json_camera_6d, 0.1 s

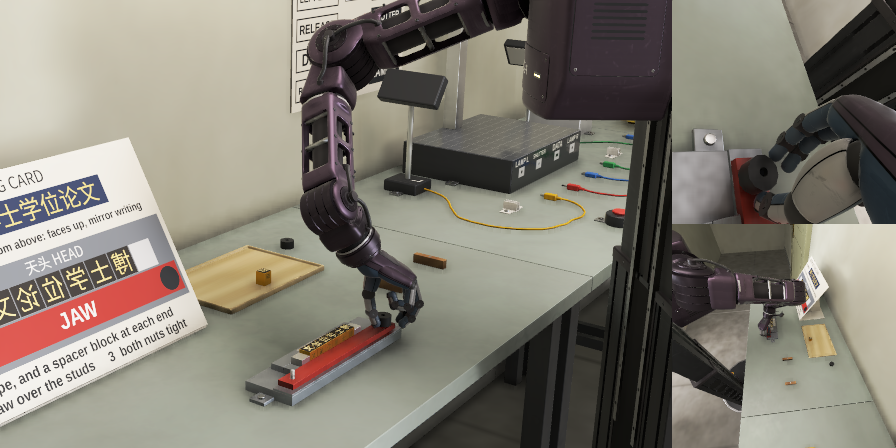R 76 136 1553, -3 95 30, 97 -5 25, 25, tips 13 21 105, 20 58 105, 5 58 105, -8 34 55, -18 33 50. Base. Camera 1448, 3 -95 -31
{"arm": {"position": [0.076, 0.136, 1.553], "rotation": [-0.250, -0.302, 0.920, 0.968, -0.051, 0.247], "gripper": 0.025, "thumb": [0.013, 0.021, 0.105], "index": [0.020, 0.058, 0.105], "middle": [0.005, 0.058, 0.105], "ring": [-0.008, 0.034, 0.055], "little": [-0.018, 0.033, 0.050]}, "base": [0.000, 0.000, 0.000]}

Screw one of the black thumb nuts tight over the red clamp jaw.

{"arm": {"position": [0.071, 0.127, 1.578], "rotation": [-0.250, -0.300, 0.920, 0.968, -0.050, 0.246], "gripper": 0.024, "thumb": [0.013, 0.021, 0.105], "index": [0.020, 0.057, 0.106], "middle": [0.005, 0.057, 0.105], "ring": [-0.008, 0.034, 0.055], "little": [-0.018, 0.034, 0.050]}, "base": [0.000, 0.000, 0.000]}
